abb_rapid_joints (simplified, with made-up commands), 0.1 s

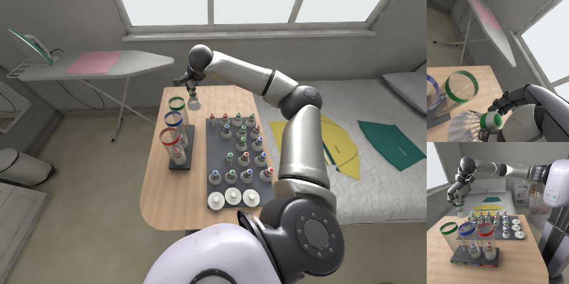R joints 98 43 91 88 71 70 -136, 611 -119 344, 0 0 -100, 100 9 0, 22, tips 13 20 105, 20 54 106, 5 54 105, -9 34 53. Torso joints 835. Base. Head -21 57. Camera 116 -27 734, 50 -19 -84, -36 -93 0
MoveAbsJ [98.3,42.6,91.5,88.1,71.1,69.5,-136.0], v10, fine, tool0;
g_MoveTo 21.9;
Set_thumb [12.6,19.7,104.7];
Set_index [19.8,54.1,105.5];
Set_middle [5.2,54.4,105.1];
Set_ring [-8.6,33.9,53.4];
Set_torso [835.3];
Set_base [0.0,0.0,0.0];
Set_head [-20.8,57.4];

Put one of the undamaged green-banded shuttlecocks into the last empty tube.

MoveAbsJ [98.0,29.3,94.0,70.6,74.0,68.7,-145.3], v800, fine, tool0;
g_MoveTo 18.1;
Set_thumb [12.5,22.5,104.4];
Set_index [19.5,53.9,105.2];
Set_middle [5.2,52.8,104.5];
Set_ring [-8.6,33.9,53.3];
Set_base [-0.3,-0.2,0.0];
